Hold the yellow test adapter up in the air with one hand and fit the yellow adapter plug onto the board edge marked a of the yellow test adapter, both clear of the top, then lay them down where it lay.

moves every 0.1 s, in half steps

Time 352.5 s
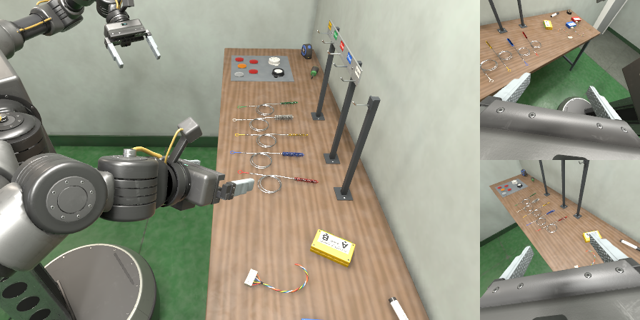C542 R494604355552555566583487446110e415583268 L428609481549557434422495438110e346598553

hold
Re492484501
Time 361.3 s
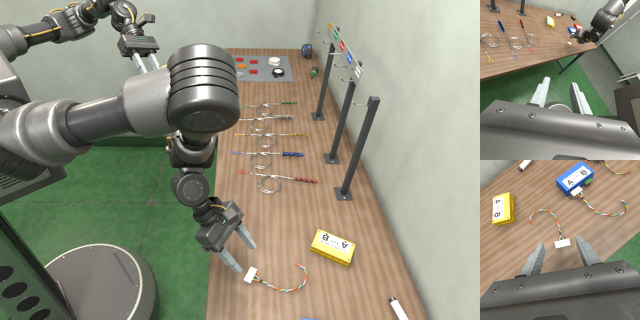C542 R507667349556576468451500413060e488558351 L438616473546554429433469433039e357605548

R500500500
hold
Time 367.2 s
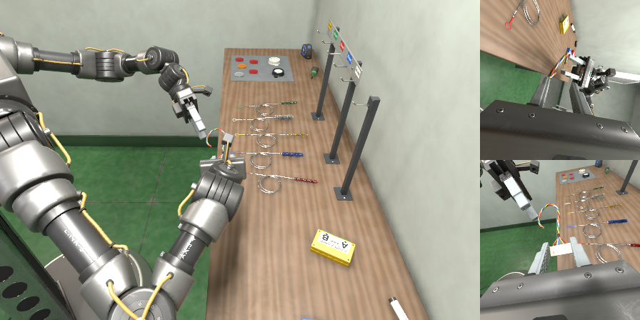C542 R491649417495545589599493509039e464633302 L477643435546538420503409458039e389630514

R458492537504462494500 L514512474
R463492533504468494500 L514512474
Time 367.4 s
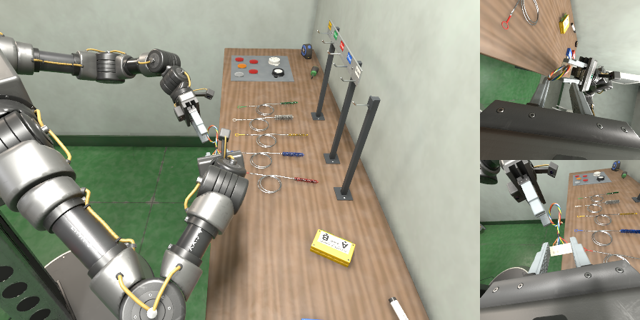C542 R487648421484544588597491522039e467634306 L479645432546538420503409458039e391630512

R473494525502476495500 L514512475
R480498516501484497500 L514510480
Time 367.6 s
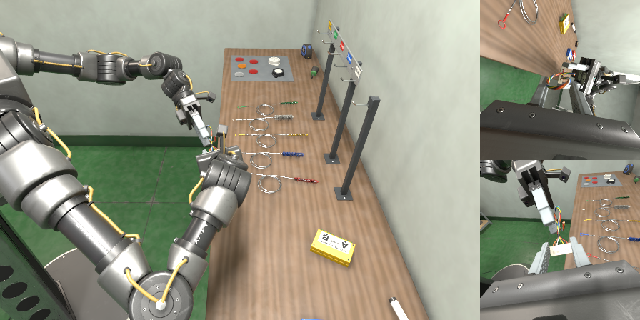C542 R484648423479544587595489529039e470634310 L480646430546538420503409458039e392630510

R490498508499492498500 L509506484
L504504488
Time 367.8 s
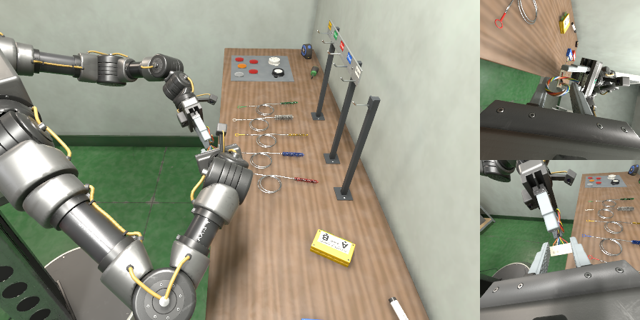C542 R484648424477544587594489531039e471634311 L481646428546538420503409458039e393631508

R498500501
hold
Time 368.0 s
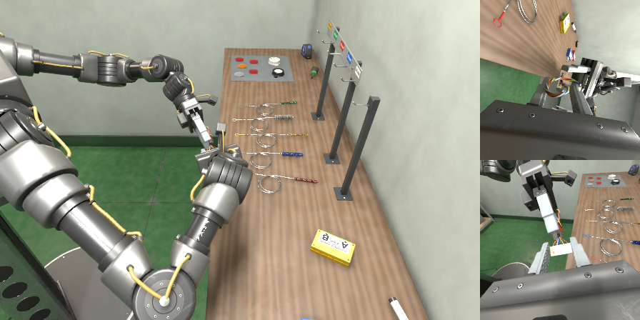C542 R484648424477544587594489531039e471634312 L481647428546538420503409458039e393631507

hold
L502500499
L504502492
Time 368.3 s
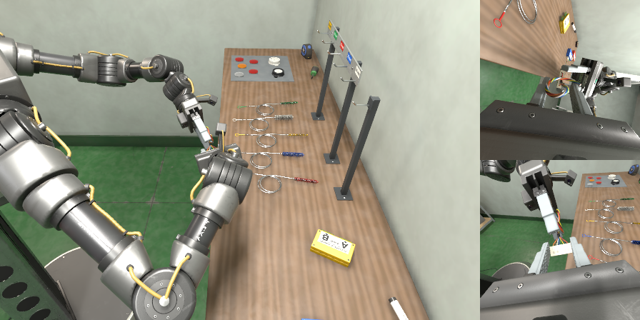C542 R484648424477544587594489531039e471634311 L481647428546538420503409458039e393631507

L509506484500502500500
L512508476
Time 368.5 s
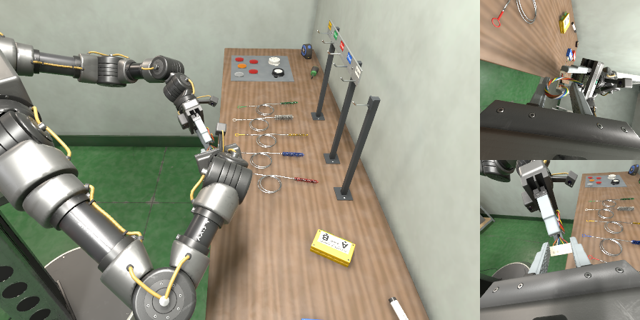C542 R484648424477544587594489531039e471634311 L482647427546538420503409458039e394631506

L514508474
L512508474501502502500
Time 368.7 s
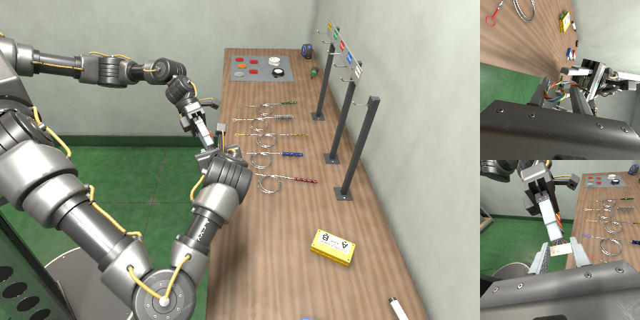C542 R484648424477544587594489531039e471634311 L484648424545538419502409458039e395630504

L509508479
L507504489
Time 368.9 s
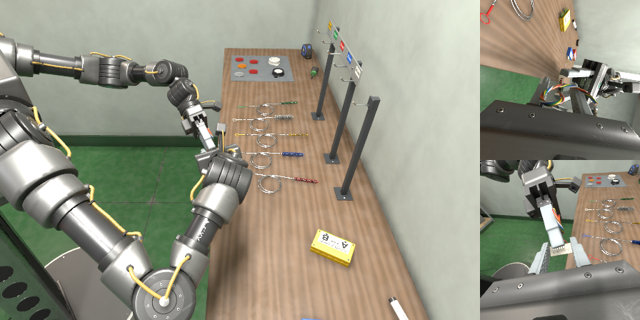C542 R484648424477544587594489531039e471634311 L485649422544539419503409458039e397629502

hold
hold
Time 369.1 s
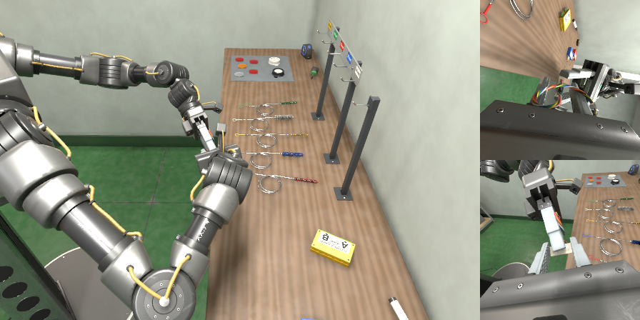C542 R484648424477544587594489531039e471634311 L485649421544539419503409458039e397629501

L498500501500500500490
L498500501500500500490
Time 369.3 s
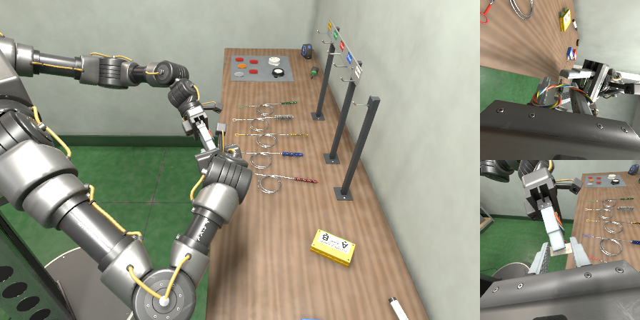C542 R484648424477544587594489531039e471634311 L485649421544539419503409458031e397629501

L500500500500500500490
L500500500500500500490
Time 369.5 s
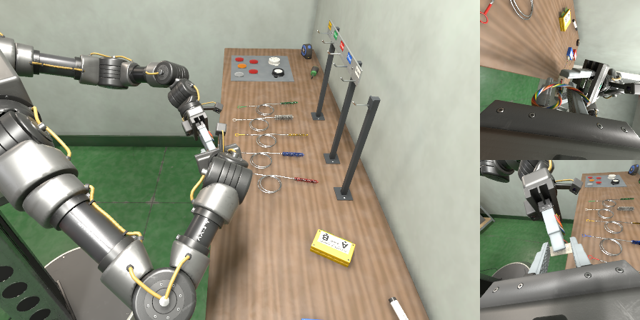C542 R484648424477544587594489531039e471634311 L485649421544539419503409458022e397630501

L500498500500500500490
L498498501500500500480
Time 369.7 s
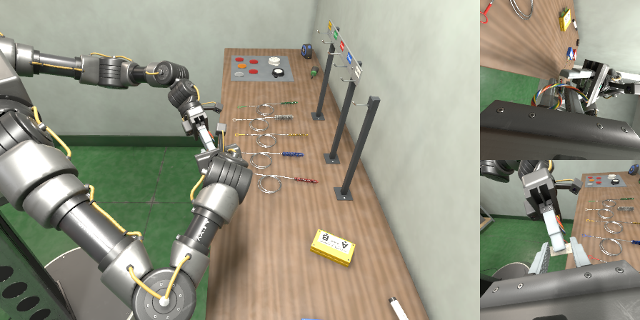C542 R484648424477544587594489531039e471634311 L485649421544539419503409458012e397630501

hold
hold
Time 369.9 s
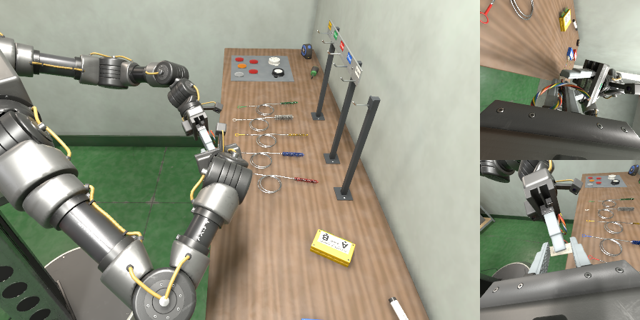C542 R484648424477544587594489531039e471634311 L485649421544539419503409458009e397630501

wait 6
R500500500500500500517
hold
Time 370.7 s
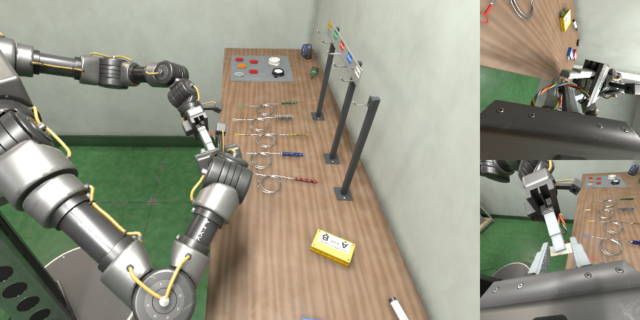C542 R484648424477544587594489531039e471634311 L485649421544539419503409458009e397629501

hold
R498500501
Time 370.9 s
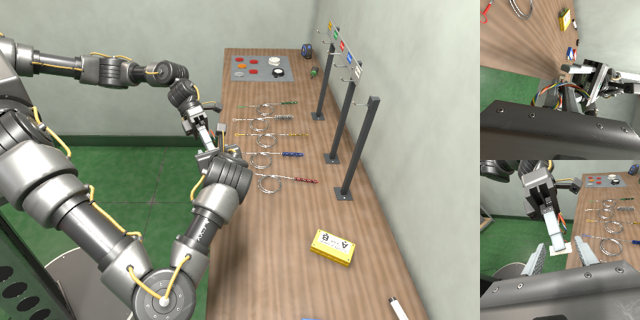C542 R484648424477544587594489531056e471634311 L485649421544539419503409458009e397629501

R502494489
R508482465
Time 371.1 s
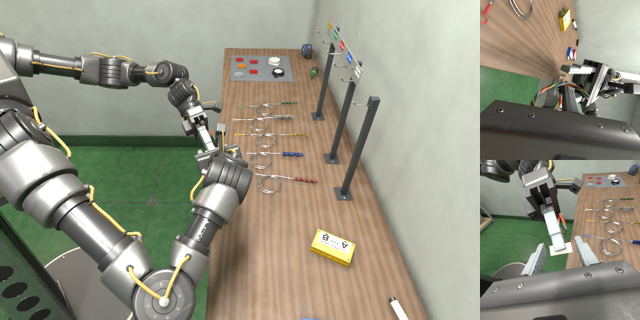C542 R484647423477544587594489531056e470634311 L485649421544539419503409458009e397629501

R525474446500506500500
R544478439499518503500
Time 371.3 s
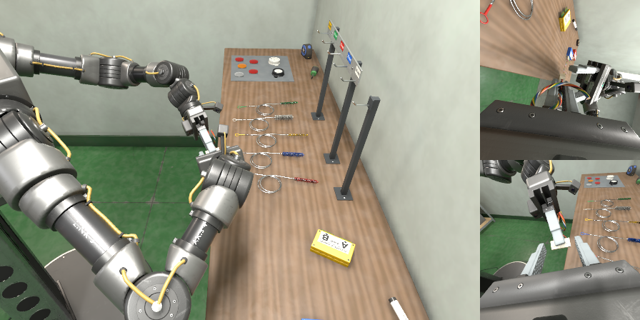C542 R486645418478544587595489530056e469630306 L485649421544539419503409458009e397629501

R558490449498530505524
R563502464498538507500
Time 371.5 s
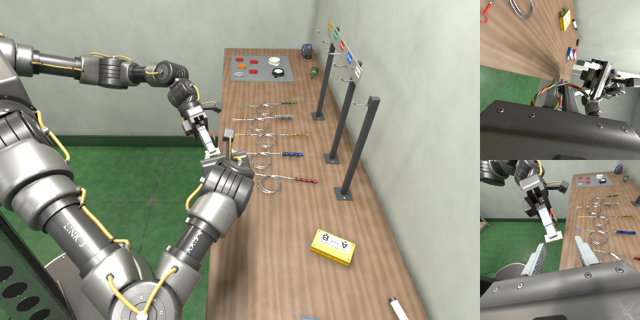C542 R491644412486544589597491520056e466626301 L485649421544539419503409458009e397629501

R564508478498540507500 L500498504500498500500
R564512483498542507500 L499492513501496502500
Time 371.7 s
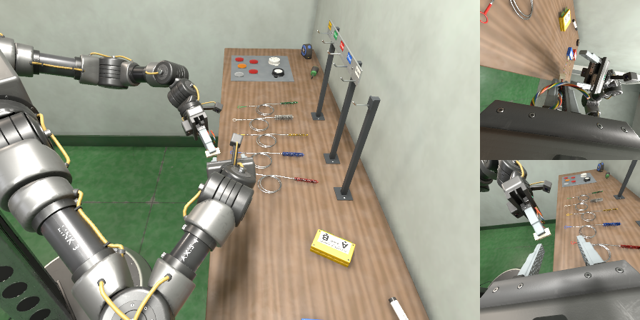C542 R498644410497544590600493507072e464627298 L485649421544539419503409458009e397630501

R562512483498542505500e483522495 L499488522500494506500
R561512480498542505500 L500486528501492508500
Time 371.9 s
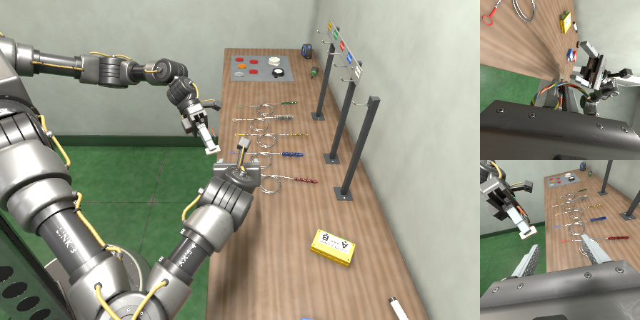C542 R504646408509545589600496493080e462628298 L485648423545540420506409458009e397629503

R563512479498542505500 L498486530501490508500
R563512479496542508500 L499484532501490508500
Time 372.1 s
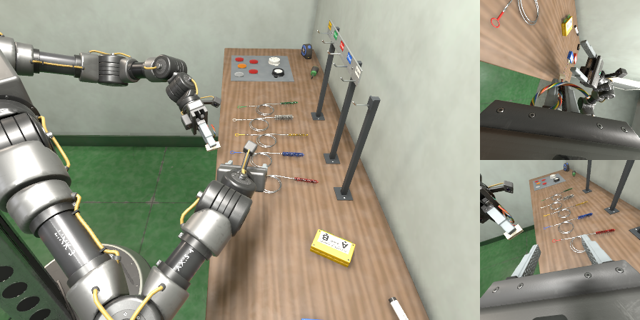C542 R510647406520546586598497479080e461630297 L485647426547541422510410458009e396628504

R561512480496542508500 L500484534501492508500
R559512480498542507500 L499484532501492508500
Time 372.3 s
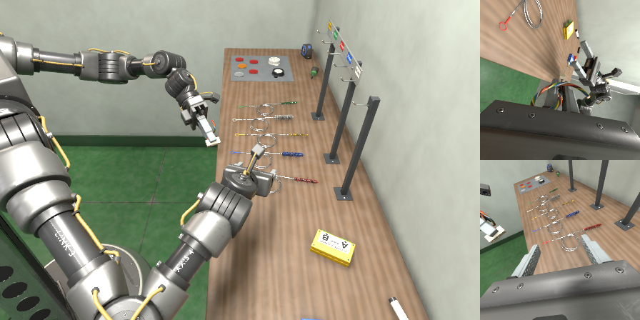C542 R516648404531548582594500465080e461631298 L485645429548543423514410458009e396627506

R556514477498542505500 L499486532501490508500
R553514476498542505500 L499484532501490508500
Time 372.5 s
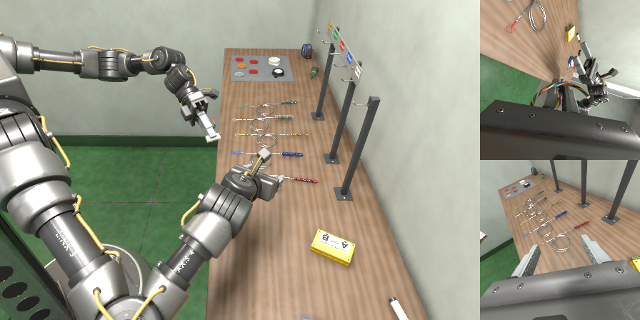C542 R522650401541549577588502452080e461632298 L485644433549545425518411458009e395626508

R550512475496542506500 L499482532501490508500
R549512476496542508500 L497484533501492508500
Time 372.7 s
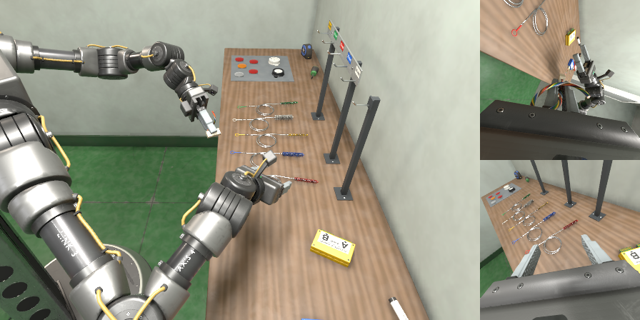C542 R527651399550551570580503440080e461633299 L485642436550546427521411459009e394624510

R547512476498542507500 L497486531501492508500
R544514475498542505500 L499486532502490510500
